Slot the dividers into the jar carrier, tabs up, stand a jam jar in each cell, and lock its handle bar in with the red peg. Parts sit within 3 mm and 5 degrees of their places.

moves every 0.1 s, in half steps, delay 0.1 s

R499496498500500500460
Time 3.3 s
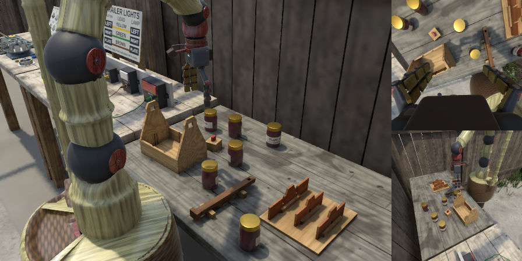C529 R497617521500600500537500407132e452498440

R509502488500498500460
R525512475500498500460
R545526458500496500500
R565536444500492500500
R578542435500490498460
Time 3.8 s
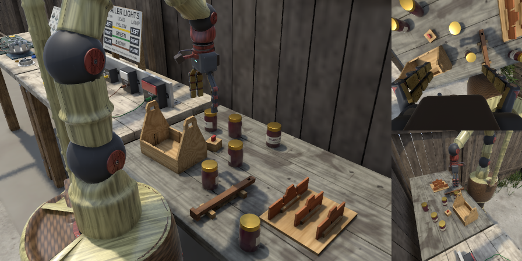C529 R504622515499600500539500408125e454499440

R583544432500488498460
R582546428500486498460
R582546428499486498460
R584546428499486498460
R585546430499484498460
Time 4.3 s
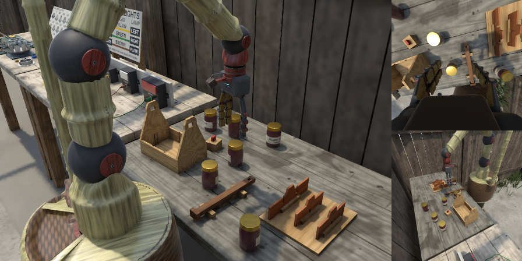C529 R529636495499600500551501414075e467503441

R583546430499484496460
R583546430501486496462
R582546428500486498500
R584546428499486498500
R582548434499488496500
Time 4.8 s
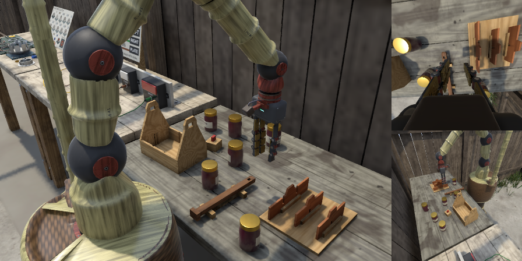C529 R551649477498600501562502422030e484510440

R575552438499488496500
R558550450499490498500
R534544469
R516528485499498498500
hold
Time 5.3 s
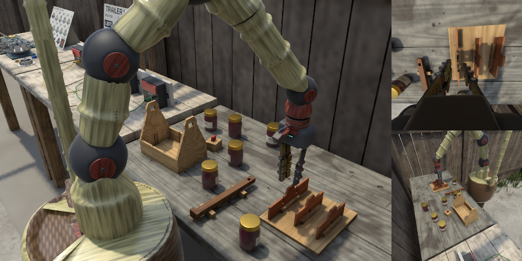C529 R564661467499600501567501426028e496517439

hold
hold
R499498498
hold
hold
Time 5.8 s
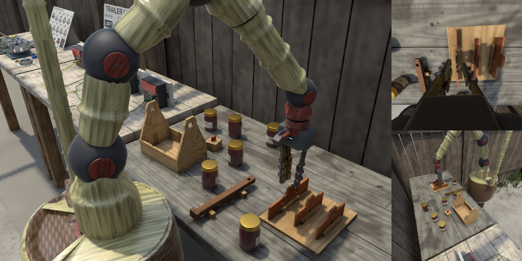C529 R565662467500600500567500426028e497517440

R499496496
hold
hold
R499498498
R498514500
R498530500500500498472
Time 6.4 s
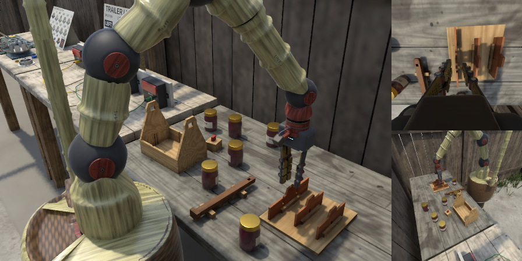C529 R565662466500600500567500426028e497517439

R498538500
R499534498
R499520498
hold
hold
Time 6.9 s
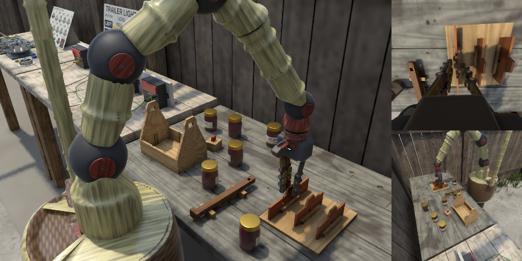C529 R565670467500600500567500426016e501522441

hold
hold
hold
R500478498
R498456501
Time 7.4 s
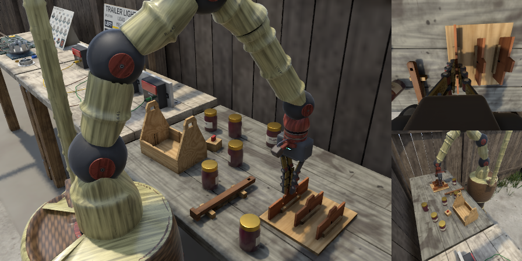C529 R565669467500600500567500426005e500521441

R490430516500506500500
R477420535500514500500
R461426565500522502500
R451442589500526502500
R446456602500530502500
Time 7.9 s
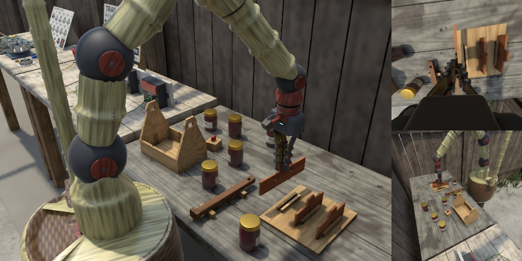C529 R557652480501600500556499417005e488513443

R443466605501532502500
R441470605504534501500
R440472603502536500500
R439472604502536500500
R441472607502536500500
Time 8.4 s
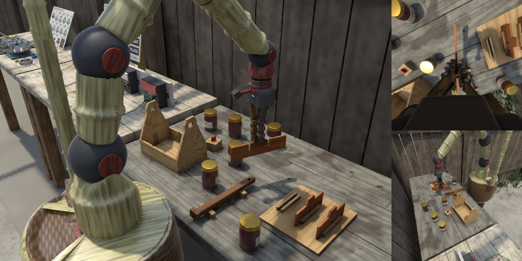C529 R544645505501600499530499405005e481511451

R441472607504536501500
R441472605503536503500
R437474604501534502500
R434476601502532500500
R426482599502530500500
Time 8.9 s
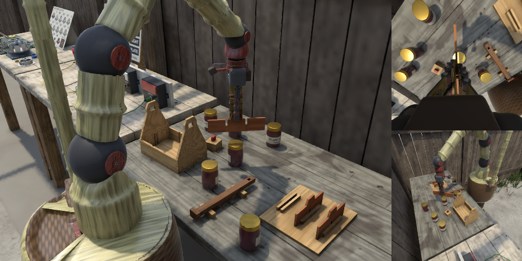C529 R528638534501600499499499400005e475512462

R421484594502528500500
R411492583502522500500
R404500573502516500500
R392512554
R387524532
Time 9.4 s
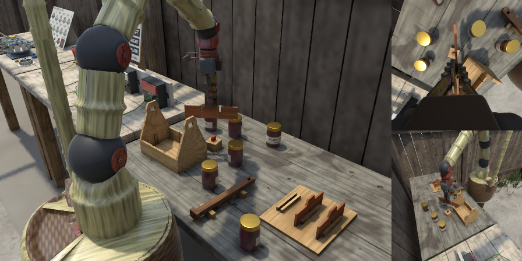C529 R505637557501600499478499402005e466515473

R386536501
R391546475501500502500
R402550455
R414550446
R436542451
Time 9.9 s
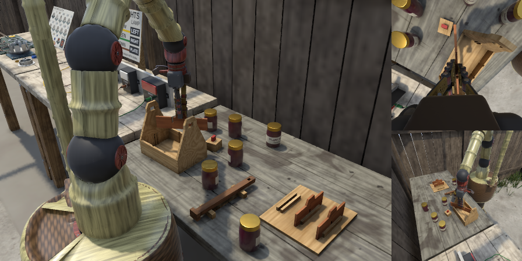C529 R474650552501600500478500402005e454514473

R458528463
R481512479
R494502490
hold
hold
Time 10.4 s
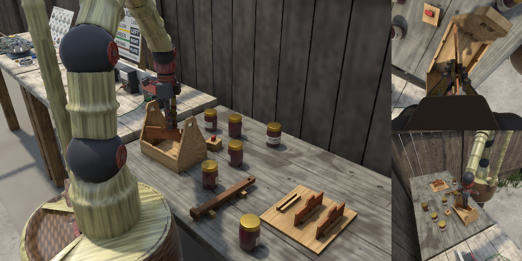C529 R469654548500600500478500402005e452514472

hold
hold
R497496497
R497494497
hold
hold
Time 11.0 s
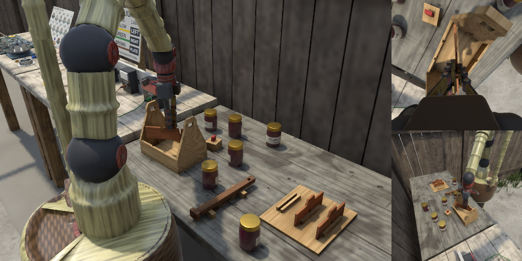C529 R469654548500600500478500402005e452514472

hold
R500496498500514500500
R500498498500526500500
R500498500500536500500
R498498500502542499500
R498500500502546499500
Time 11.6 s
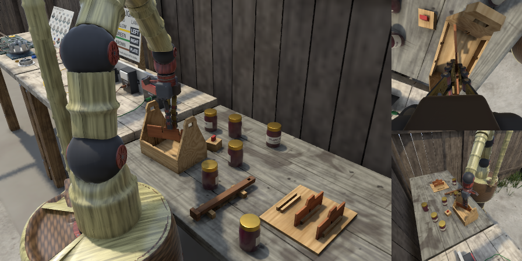C529 R469654548500600499458500409005e452514473

R499502498500544500500
R500504498500538500500
R500508498500532500500
R499514498500518500500
R499520498
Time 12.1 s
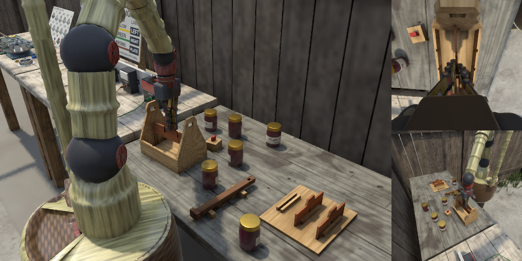C529 R469657548500600499430500429005e452516474

R499528498
R499536496502500499500
R499542496
R499538496
R499530498500500500500
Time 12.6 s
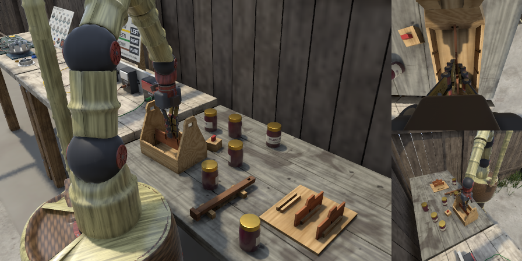C529 R469665548501600500429501429005e453519478

R499522498500500500514
hold
hold
R499498496
hold
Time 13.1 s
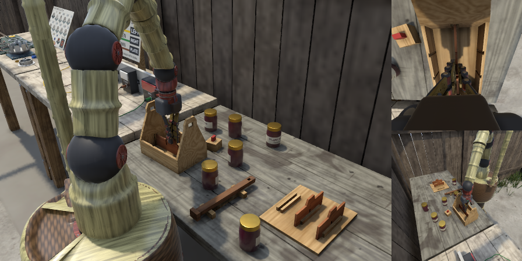C529 R469671548501600500429500429005e453522481

hold
hold
R499496498
hold
hold
R499468498
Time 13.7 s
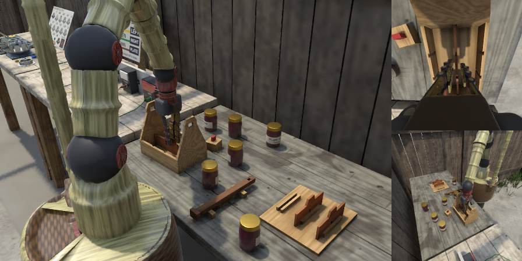C529 R469671548501600500429500429020e454522481

R504440501500500500508
R532434520500492500500
R566452535500484500500
R594462529500478500500
R608466506500474500500
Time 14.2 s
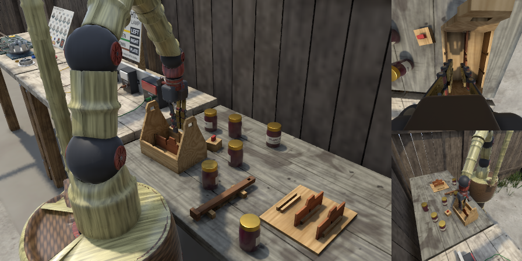C529 R481658554501600500437500423021e458519478

R610470474500470500500
R604476445500468500500
R595484425500466498500
R587490414500464498500
R580496409499462498500
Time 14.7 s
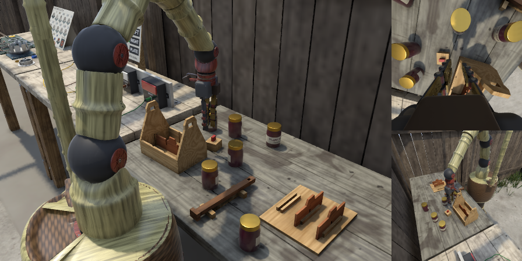C529 R509653540500600501463501407028e469516470

R577500406499462498500
R575500403499462498500
R574500399499460498500
R572500398498460500500
R572502398498460500500e539496468
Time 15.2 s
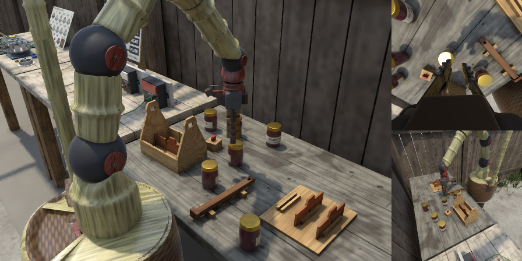C529 R527654517500600501494501400028e476514460

R574502401499460498500
R572502400499460498500
R570504400499460498500
R572500400499462498500
R572500398499464498500
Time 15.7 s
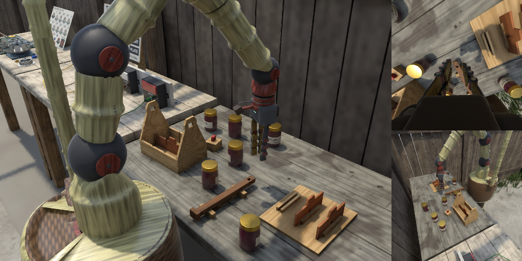C529 R549655489500600501534501406028e486513447

R574502399498466500500
R574502401498466500500
R573502403499468498500
R569508404499472498500
R563512411499476498500
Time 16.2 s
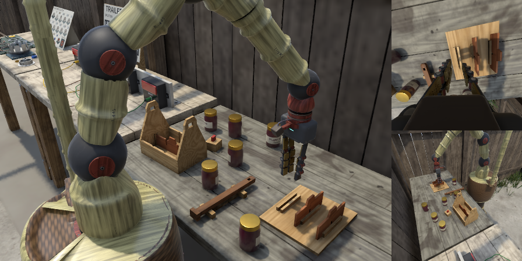C529 R569657463499600501560502420028e497516437

R545522435499482498500
R528526462499490498500
R508520483
R501504494499498498500
hold
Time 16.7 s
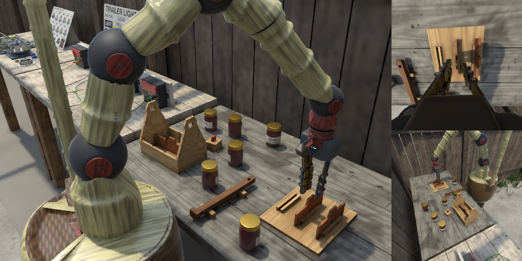C529 R577662454499600501567501426028e503520433

hold
hold
hold
R500498500
R500498502
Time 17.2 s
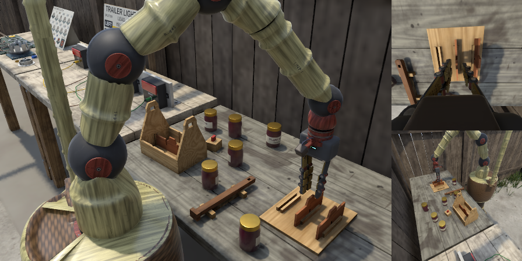C529 R577662454500600501567500426028e503520434

hold
hold
hold
R499510498
R497524497498500500472
R497530497
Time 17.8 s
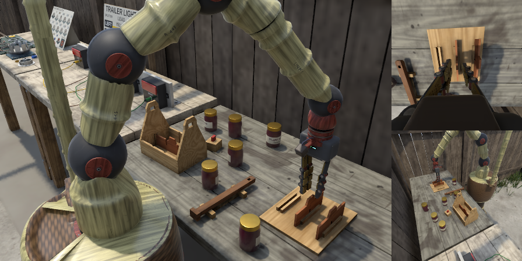C529 R577664454500600500567500426028e505522434

R499524498
R497514497
hold
hold
hold
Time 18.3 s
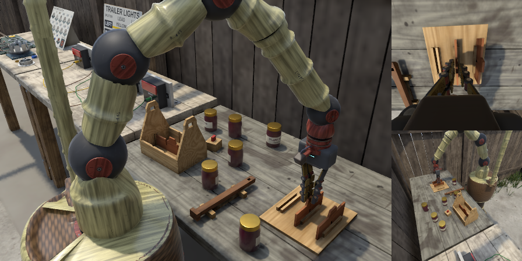C529 R577669454500600500567500426008e506524435

hold
hold
R500478498
R497456503
R484442525
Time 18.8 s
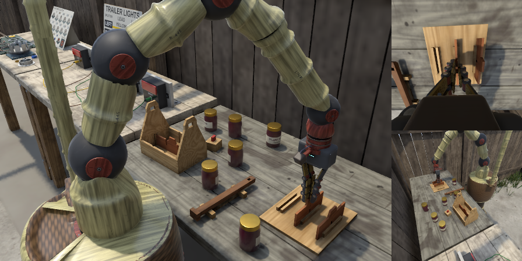C529 R577666454500600500567500426005e504521434

R467442552
R452450579
R442462595
R438470602
R438472600501498502500
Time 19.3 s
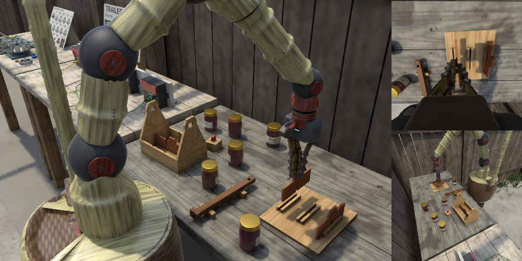C529 R567655469501600499567499426005e495515440

R438472600
R439472598
R439474598
R440472601502498500500
R440472601
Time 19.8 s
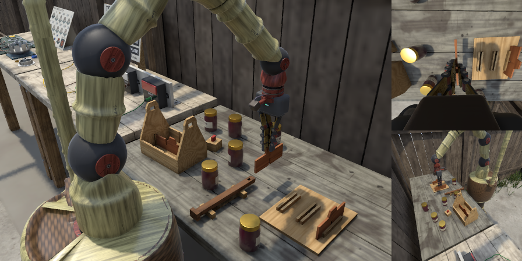C529 R549647499501600499568499426005e483512451

R438472600
R438472600
R436472600
R437474598501498502500
R435476597
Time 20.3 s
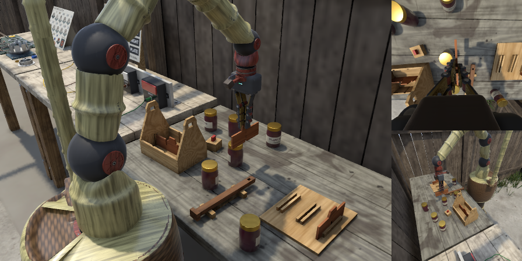C529 R535641524501600499568498427005e477512460

R431478596
R426480593
R421482588502498500500
R414488582
R408494574
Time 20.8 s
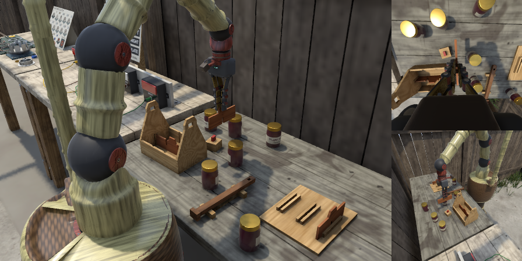C529 R516636549500600498569498428005e470515471

R402502564
R393510548
R388522528
R388532503502498500500
R393542482
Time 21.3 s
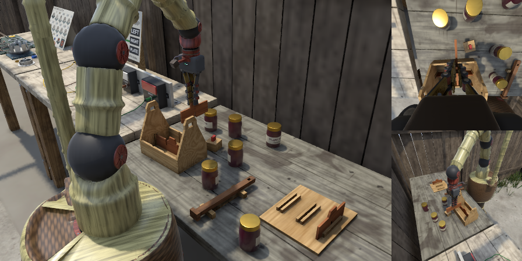C529 R486640565501600499570499428005e457517479

R404548462
R417546451
R440538452
R460526461
R481512479
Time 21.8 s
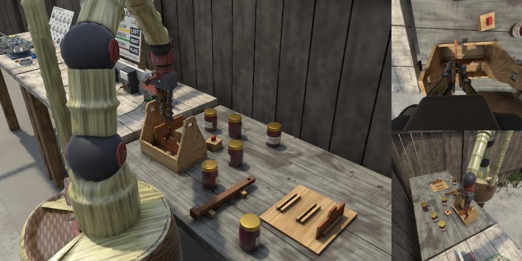C529 R465651557501600500570499429005e450516476

hold
hold
hold
hold
hold
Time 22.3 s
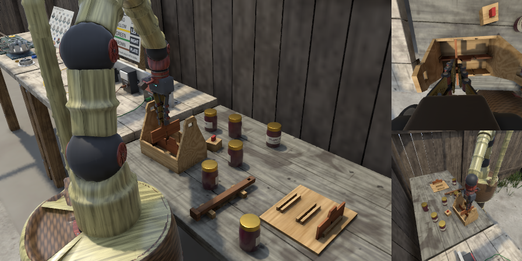C529 R463653554500600499570499429005e449516476

R497494495
hold
hold
hold
R499502498502498500500
R499510498
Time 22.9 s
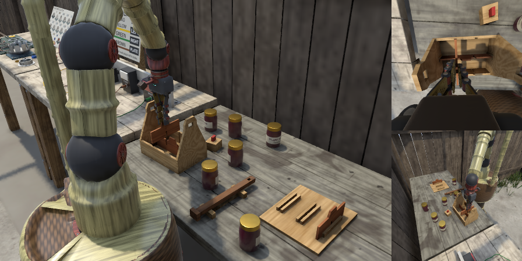C529 R463653554500600499570499429005e449516476

R499518498
R500522498
R500530498
R499538496
R499540496
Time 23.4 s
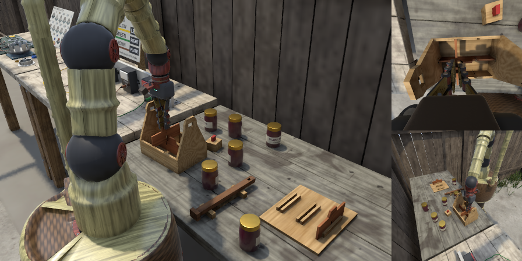C529 R463660554500600500571500429005e450519480

R499538496
R499530498
R499520498500500500510
R499510496500500500507
hold
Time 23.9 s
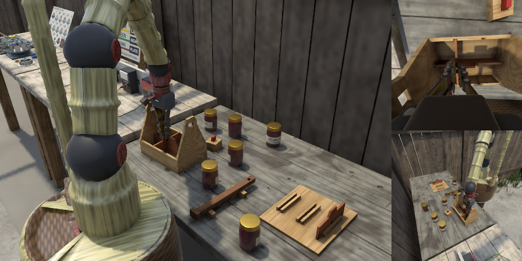C529 R463669554500600500571500429005e451523484

hold
hold
R499498498
hold
hold
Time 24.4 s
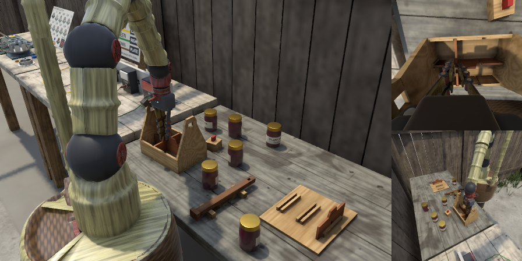C529 R463669554500600500571500429012e451523484

hold
hold
R499474498
R504454501
R532448520
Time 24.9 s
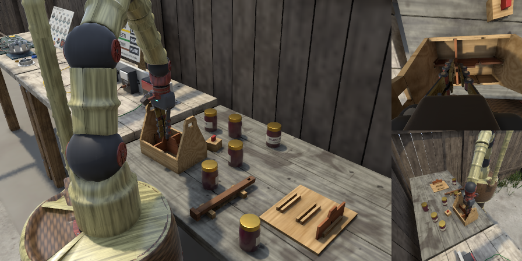C529 R463666555500600500571500429013e450522483

R566456535500500500515
R596460530
R608464506
R610468474
R604476445
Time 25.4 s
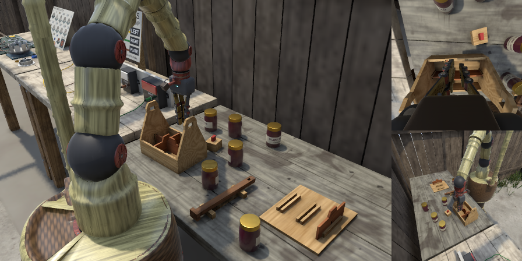C529 R487655558499600500571500429015e461520480

R596484427500502498500
R590490417
R584494411
R579498406
R575500403
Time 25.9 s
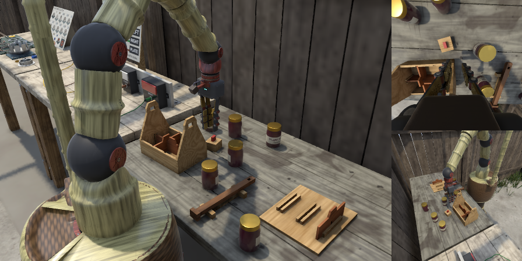C529 R512654537499600501570501429028e471516468

R574500401
R574500401499502498500
R574500401
R574500401
R576500401
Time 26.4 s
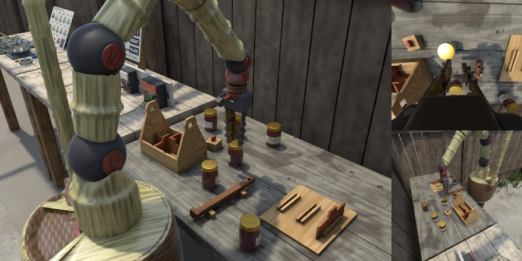C529 R530654514499600501569501428028e477514459

R574502401
R574500401498502500500
R574500401
R575500403
R575502403499500498500
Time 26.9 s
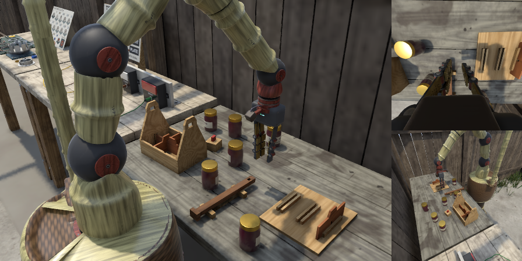C529 R550655488499600501569502427028e486514448

R574502401
R574500401499502498500
R576500401
R576500401
R575502403
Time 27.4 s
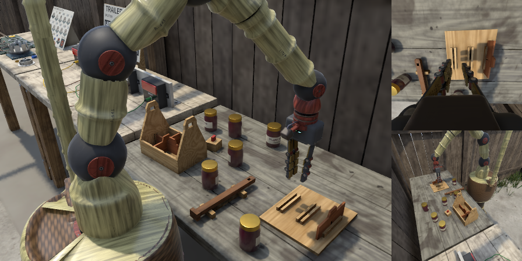C529 R571656463499600501568502427028e496517438

R571506406
R565512413
R549520436
R528526462
R510518484
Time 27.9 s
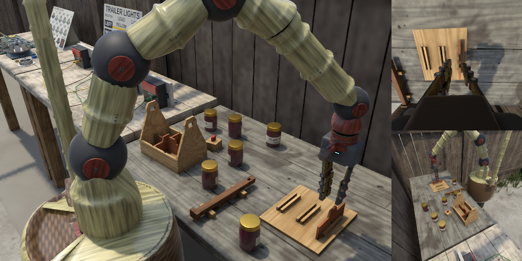C529 R588661441499600501568502427028e509524428

R501504496
hold
hold
hold
hold
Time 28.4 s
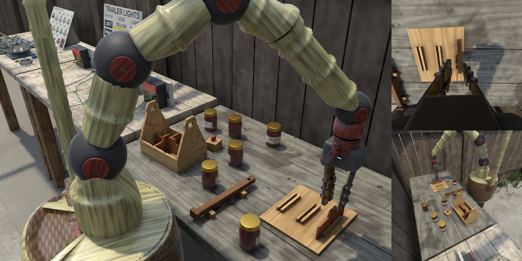C529 R588662440500600500568500427028e509524428

R500498502
R500498502
R498498501
hold
hold
hold
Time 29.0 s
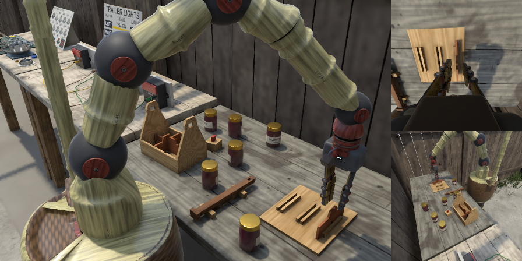C529 R588662441500600500568500427028e510525428

R498510500500502498500
R499522498500502498472
R497530497500502500500
R498524500
R496514499
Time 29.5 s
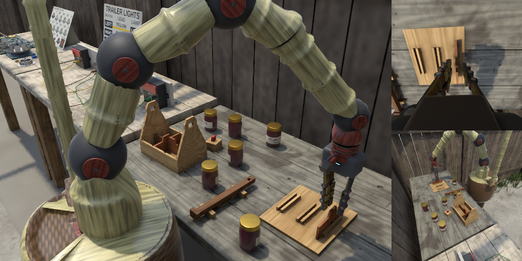C529 R589668441500600500567500426025e512527428

hold
hold
R498496500
hold
hold
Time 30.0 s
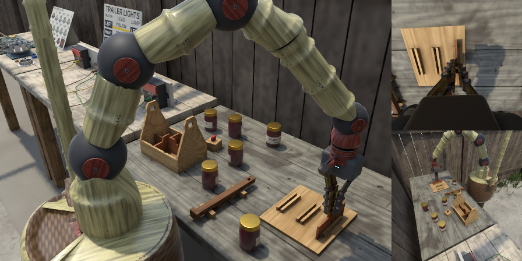C529 R588668441500600500567500426005e512528428

R500478500
R497456505
R483442527
R464442553
R449454582
